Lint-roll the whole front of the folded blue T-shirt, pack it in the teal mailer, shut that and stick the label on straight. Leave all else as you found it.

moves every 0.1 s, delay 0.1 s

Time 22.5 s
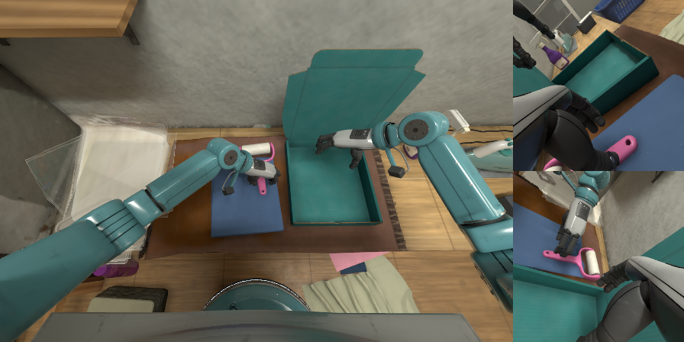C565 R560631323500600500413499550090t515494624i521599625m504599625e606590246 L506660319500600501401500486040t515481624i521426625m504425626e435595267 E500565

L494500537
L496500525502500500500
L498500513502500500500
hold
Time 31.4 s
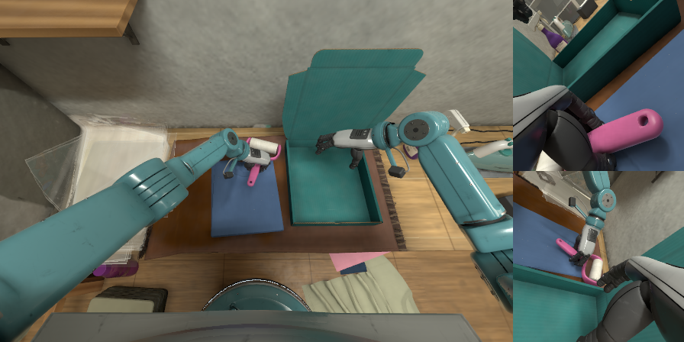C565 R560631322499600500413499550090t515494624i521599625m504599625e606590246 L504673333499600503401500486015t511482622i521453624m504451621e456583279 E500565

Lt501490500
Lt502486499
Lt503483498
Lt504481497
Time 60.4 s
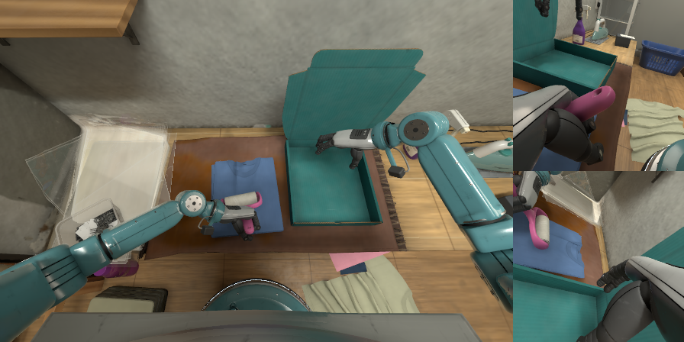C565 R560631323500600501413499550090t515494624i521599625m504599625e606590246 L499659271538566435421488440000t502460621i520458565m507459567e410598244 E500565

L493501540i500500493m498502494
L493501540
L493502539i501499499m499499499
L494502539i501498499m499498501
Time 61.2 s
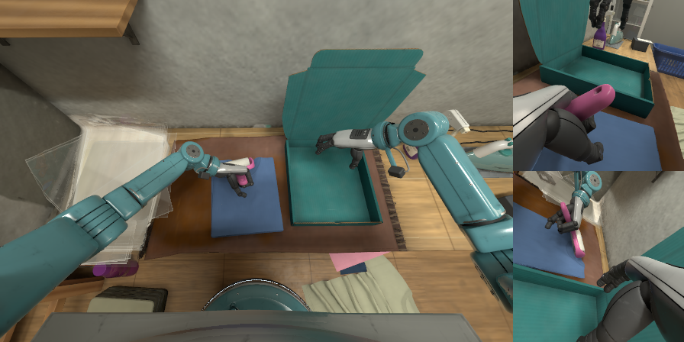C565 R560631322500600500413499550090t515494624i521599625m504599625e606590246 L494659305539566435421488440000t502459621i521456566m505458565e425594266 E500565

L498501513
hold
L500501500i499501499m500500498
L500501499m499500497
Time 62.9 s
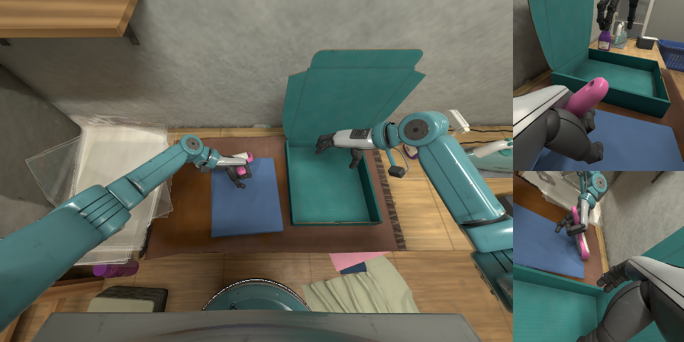C565 R560631323499600501413499550090t515494624i521599625m504599625e606590246 L493660311537575445421494439000t502459621i521458563m505460563e424592267 E500565

L498493505519500502500
L492491503516501502500i499500502m501499501
L481489501509502502500i499500504m501498503
L473492499503503501500i499499505m501497504
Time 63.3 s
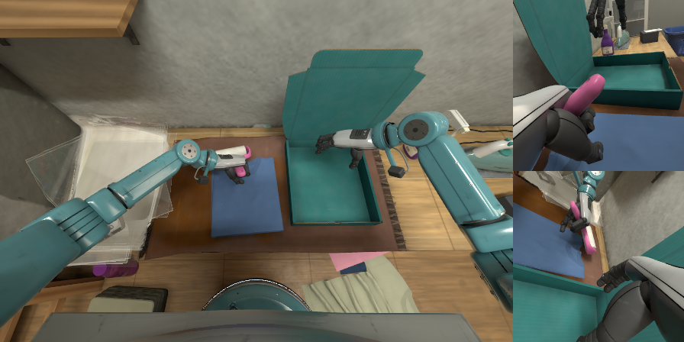C565 R560631323499600500413499550090t515494624i521599625m504599625e606590246 L491657314534587464420506440000t502459621i521458562m505461563e417593263 E500565

L470502497500503501500i500498503
L475509495495502500500i500499500m500498499
L485511495489501499500i501500498m499500496
L494508495484501498500i500501497m499501493
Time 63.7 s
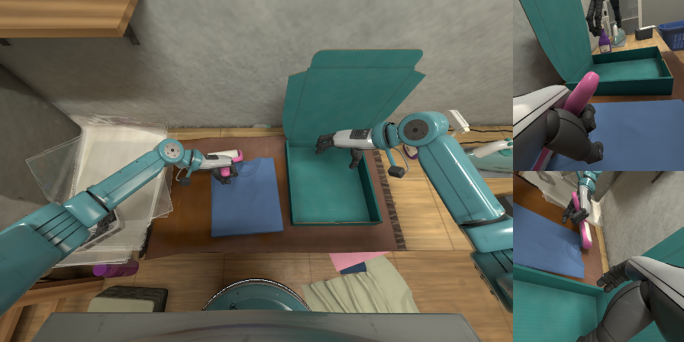C565 R560631323499600500413499550090t515494624i521599625m504599625e606590246 L479658312532586460418504443000t502459621i520457566m506458567e412591262 E500565

L499505494482501498500
L501503493481500498500
L501501492482500498500m501500502
L501501486486500499500i501500499m501500505
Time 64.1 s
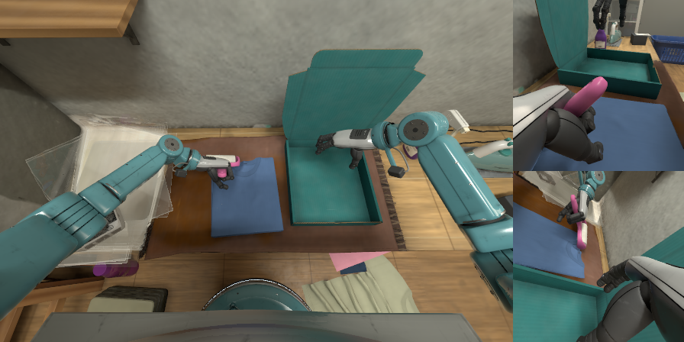C565 R560631323500600501413499550090t515494624i521599625m504599625e606590246 L478659309534574442418494443000t502459621i520458564m505460561e418591267 E500565

L503501473i501500498m501500507
L504502462i502500497e475507474
L504502458i501500496m500500502e473506472
L504501457498500500500i501500495m499500497
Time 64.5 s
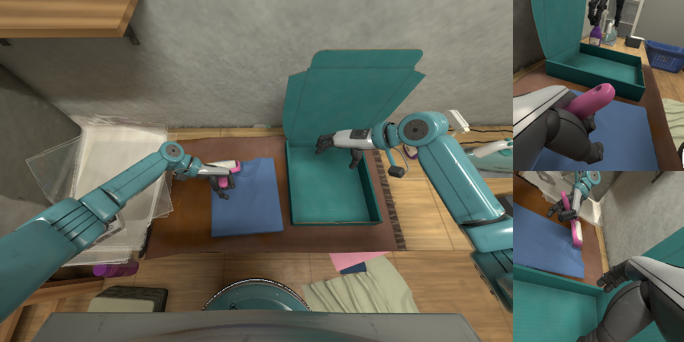C565 R560631323499600501413499550090t515494624i521599625m504599625e606590246 L479659299535566434418488444000t502459621i521458565m506460568e415592262 E500565

L505501456
L505501456
L504501457i498499500m500500496
L504502457m500500495
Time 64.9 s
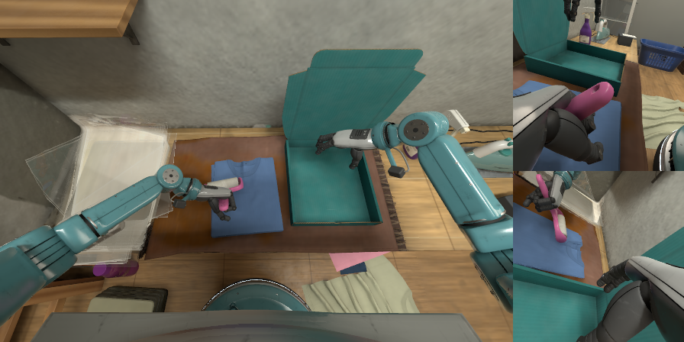C565 R560631323499600501413499550090t515494624i521599625m504599625e606590246 L482659279535567434418488445000t502459621i522458564m505459566e403594247 E500565

L504502457i497499500m501501494
L504501457i499499498m501501495
L504500457i500499497m501502497e488496480
L505500457i502499496m501502499e489496481
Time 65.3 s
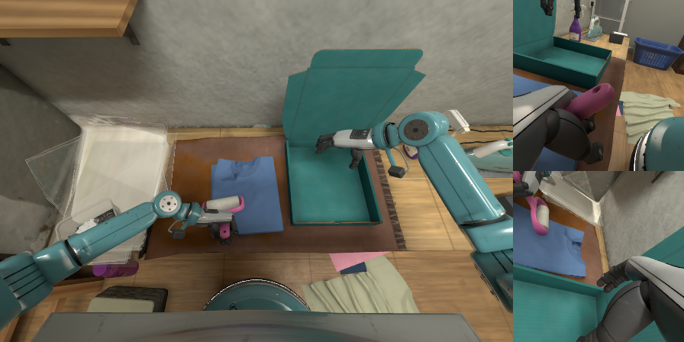C565 R560631323499600500413499550090t515494624i521599625m504599625e606590246 L484659261535566434418488445000t502459621i519458565m506460562e398593237 E500565

L504500458e491497480
L504501461e493497481
L503501467i501500499m499498502
L502500477m498497504
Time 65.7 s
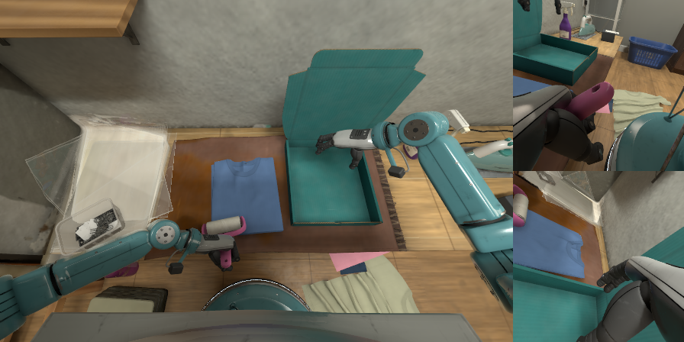C565 R560631323499600501413499550090t515494624i521599625m504599625e606589246 L486659244535566434418488445000t502459621i521458564m506461562e395591230 E500565

L501500488m498496504
Li500500497
Li500500496m499500500
Li499500495m501503497
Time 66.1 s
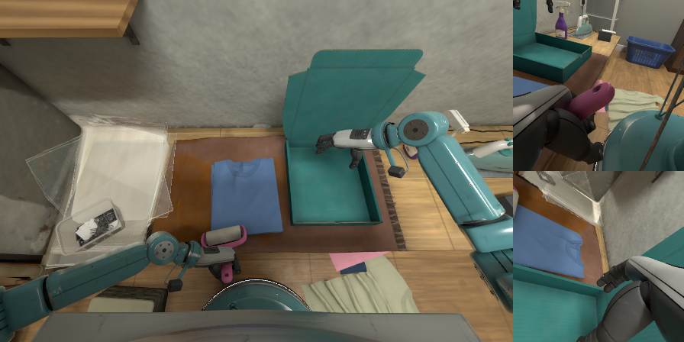C565 R560631323499600500413499550090t515494624i521599625m504599625e606590246 L486659240535566434418488445000t502459621i521458565m504457567e394591228 E500565

hold
hold
L500501500i501499500
Lm501501499
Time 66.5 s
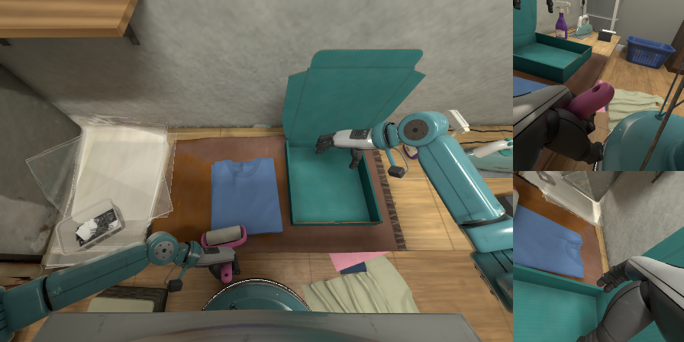C565 R560631323499600500413499550090t515494624i521599625m504599625e606590246 L486659240535566434418488444000t502459621i520458564m505460564e394591228 E500565

Li502498500m501501498
Li502499498m501501498
Li501499496m501500498
Li500499495m500500499
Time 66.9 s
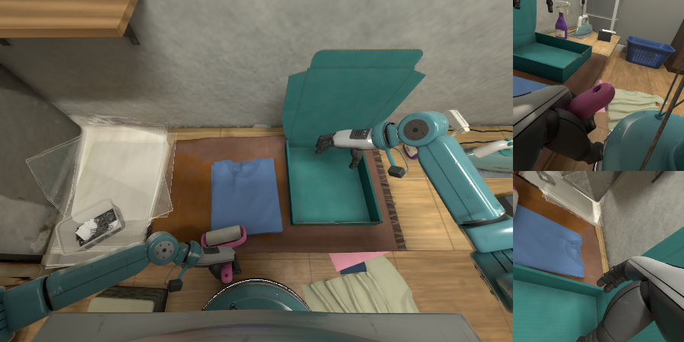C565 R560631323499600501413499550090t515494624i521599625m504599625e606590246 L486659240535566434418488445000t502459621i522458565m506460563e394591228 E500565

hold
Li499500499m499500501
L499501501502500501500i498500499
L499502503508500501500i498500498m498499502
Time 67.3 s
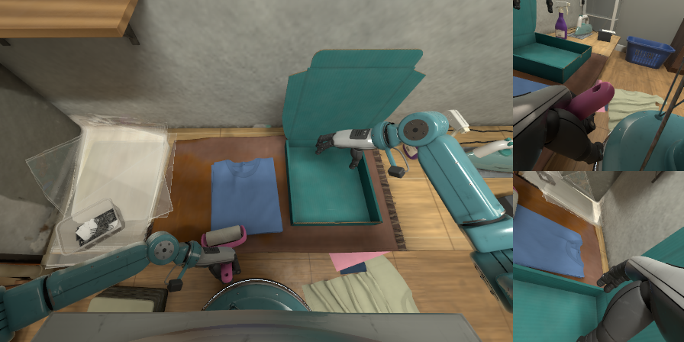C565 R560631323499600501413499550090t515494624i521599625m504599625e606590246 L486659240535566434418488445000t502459621i521458564m506460564e394591228 E500565

L499500505513500502500i498500497
L499498507516500502500i500500496m499499500
L501496507517500502500m501500498
L506493507516500502500i503499498m502501497
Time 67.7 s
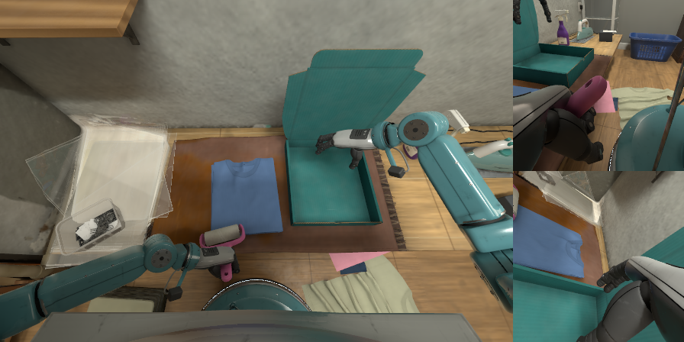C565 R560631323499600500413499550090t515494624i521599625m504599625e606590246 L485660243532580449418497443000t502459621i519458563m504459565e392589225 E500565

L518491507512501502500
L533491508506503502500i501499502m501501499
L545493510502504502500i499499504
L550496510500504502500i498498504m499500500
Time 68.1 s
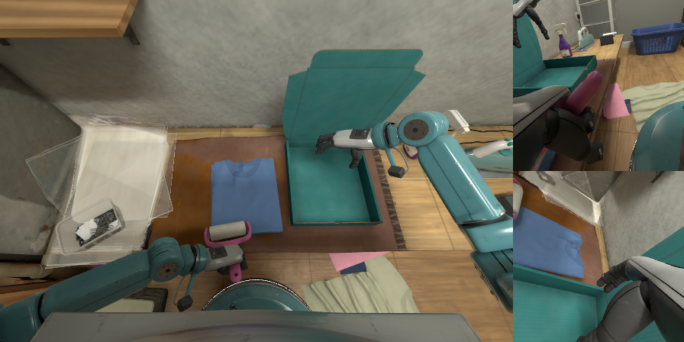C565 R560631323499600500413499550090t515494624i521599625m504599625e606590246 L495657247529587460416503446000t502459621i521458563m506460564e402596224 E500565

L550502509500504501500i498498503m499499500
L547506508499504501500i500500499m499498500
L536508505495504501500m499497500
L521508501490502500500
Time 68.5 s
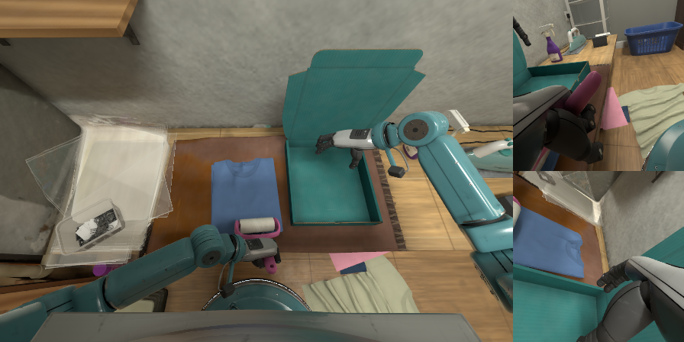C565 R560631323500600500413499550090t515494624i521599625m504599625e606590246 L514658250525587457413500450000t502459621i520457566m505460565e417603229 E500565

L509507497486501498500
L503505495484500497500
L501503498484500498500
L500501503485500498500i500501498m502503499
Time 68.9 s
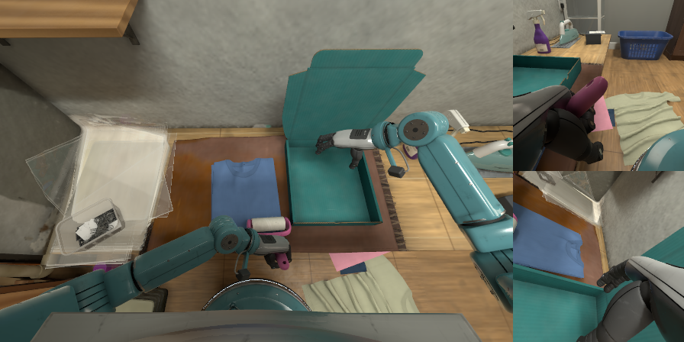C565 R560631323500600500413499550090t515494624i521599625m504599625e606590246 L520660248525576440412493453000t502459621i520457565m504458565e424605235 E500565

L499500513490500499500t500496499i501501497m503505498
L498500525495500500500t500492498i501501495m504506497
L498501533498501500500i501501494m503504497
L497502535i501500493m501501498
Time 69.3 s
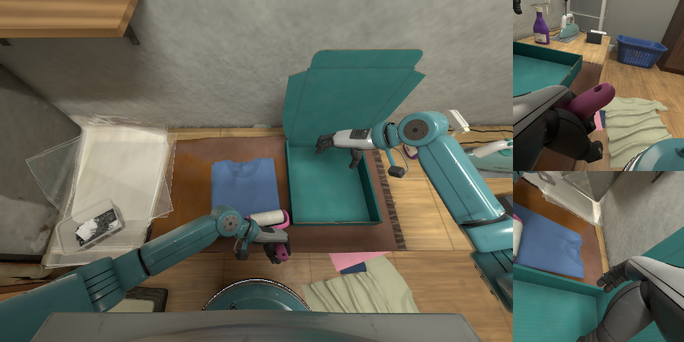C565 R560631323499600501413499550090t515494624i521599625m504599625e606590246 L520660254527567431412488454000t502457621i521458565m507462564e427605241 E500565

L497502536i500499493m498500498
L497502536
L497502539
L496502542i500498501m499498502
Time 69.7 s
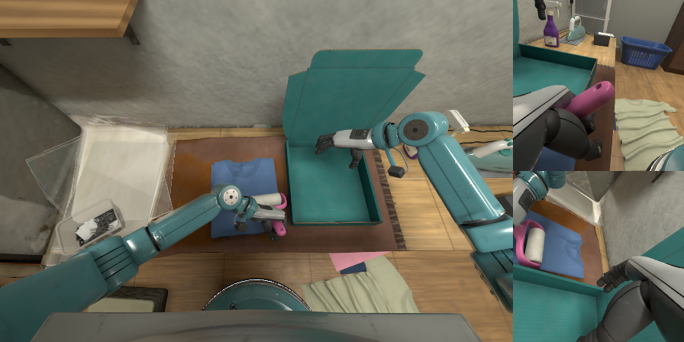C565 R560632323500600501413499550090t515494624i521599625m504599625e606590246 L519660271527567431411489455000t502455620i521459563m506461563e433602253 E500565

L496502543i500497501m499497502
L496502543i500497501m499497503
L496501538498499501500i500498498m499499502
L497501530t500494498i500499495m500501500
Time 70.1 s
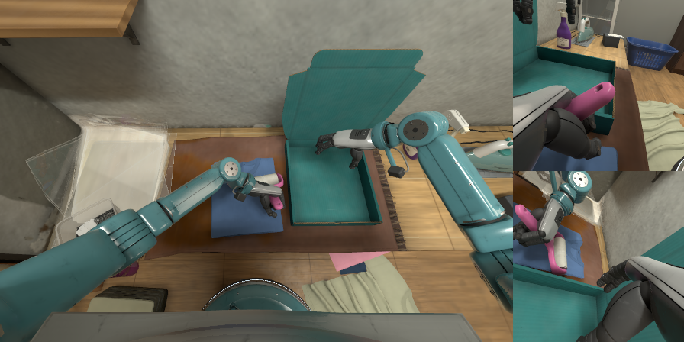C565 R560631323500600500413499550090t515494624i521599625m504599625e606590246 L517660290527567431412488455000t502452619i521456567m505458565e442597265 E500565

L498501518i500501493m501503498
L499500507
Li500502497m501502498
L500501499i500502497
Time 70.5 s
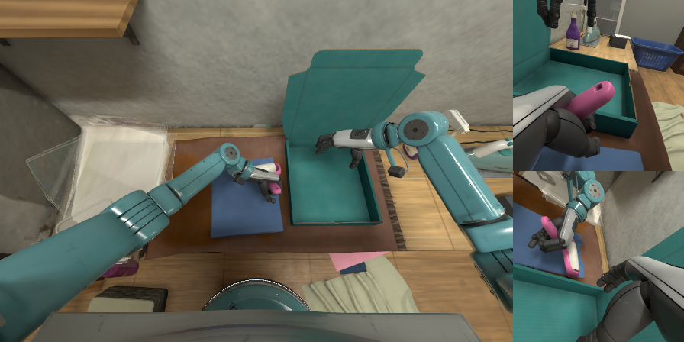C565 R560631323500600501413499550090t515494624i521599625m504599625e606590246 L516660297527567431412488454000t502451619i521458565m505459565e445594268 E500565

Li500502495
Li501500494
Li501499494m500501499
hold
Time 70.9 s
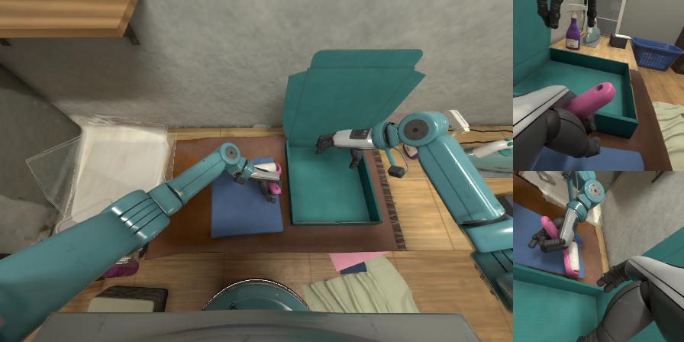C565 R560631323499600501413499550090t515494624i521599625m504599625e606590246 L517660297527567431412488454000t502451619i521459565m506459565e445594268 E500565

hold
hold
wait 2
L501502490
L503502481497500501500
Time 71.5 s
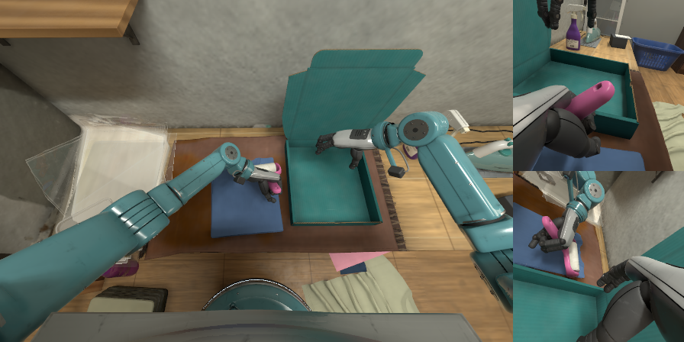C565 R560631323499600501413499550090t515494624i521599625m504599625e606590246 L517660297527568431412488454000t502451619i521459564m505459565e444595267 E500565

L504502471497500502500
L504502465e483511481
L504502462498501502500e483510480
L504502462e486510479
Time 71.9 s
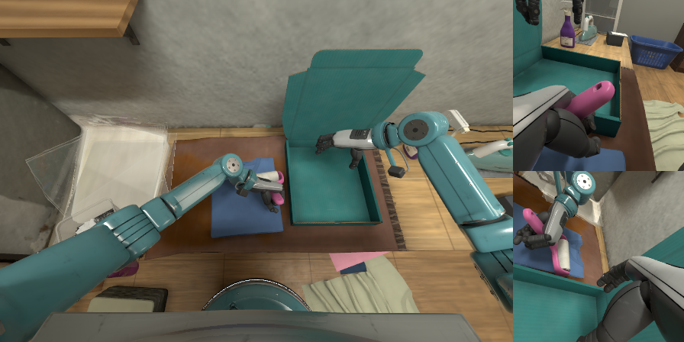C565 R560631323499600501413499550090t515494624i521599625m504599625e606590246 L519660285526568431412487454000t502451619i521459564m505459565e437600259 E500565

L505501462497500500500e488509479
L504501461
L504501461
L504502461
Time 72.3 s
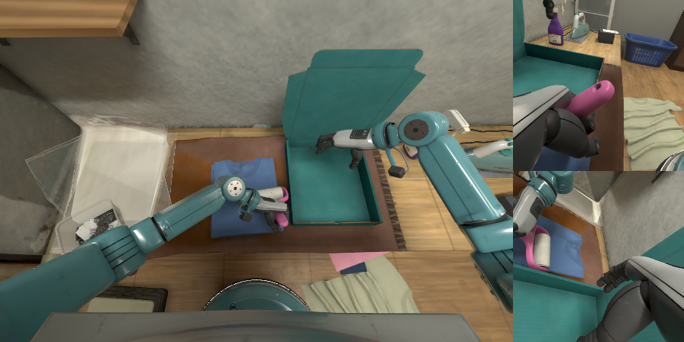C565 R560631322499600501413499550090t515494624i521599625m504599625e606590246 L521660269525568431412486454000t502451619i521459564m505459565e432603250 E500565

L504502462
L503502463
L503501468
L502501475
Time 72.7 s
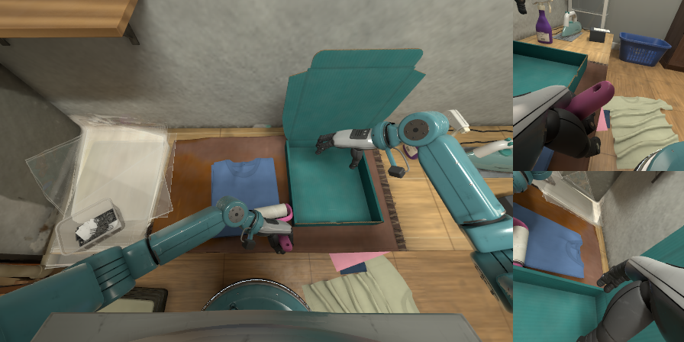C565 R560631323499600501413499550090t515494624i521599625m504599625e606590246 L523660254525568431412486454000t502451619i521459564m505459565e429605242 E500565

L500501486
L499501494
hold
hold
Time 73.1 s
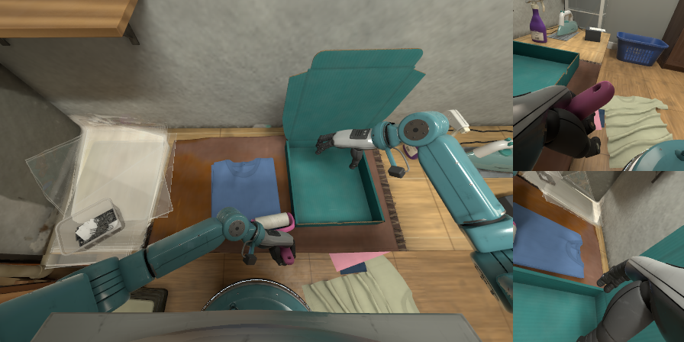C565 R560631323499600501413499550090t515494624i521599625m504599625e606590246 L523660250525568431412486455000t502451619i521459564m505459565e429605240 E500565

hold
L497500500504499500500
L495498502510499500500
L492492505514500501500i499499500
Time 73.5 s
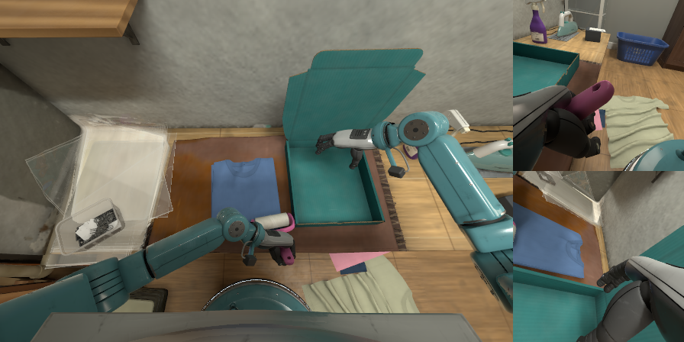C565 R560631323499600500413499550090t515494624i521599625m504599625e606590246 L522660250525572435412489454000t502451619i521459563m505459565e426605238 E500565

L490486508517500501500i499499502m500502497
L486484509517500501500i498498503m500503496
L481485510515500502500i499498502m500504495
L471491514512501502500m501504494
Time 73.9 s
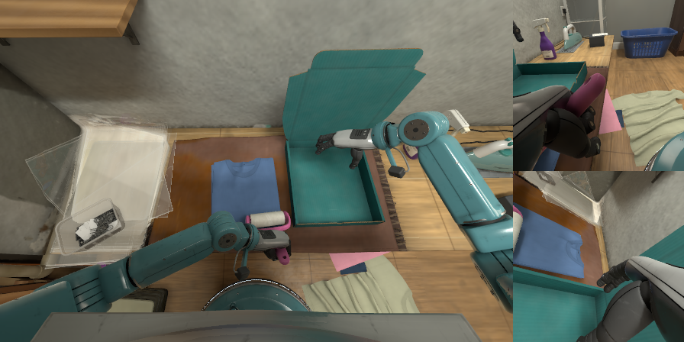C565 R560631322499600501413499550090t515494624i521599625m504599625e606590246 L517655254524585454412499452000t502452619i520457565m505459565e418603235 E500565

L462497517508502502500i501500499
L455501520506502501500i502501496m501502493
L453502520506502501500
L451502521507503502500
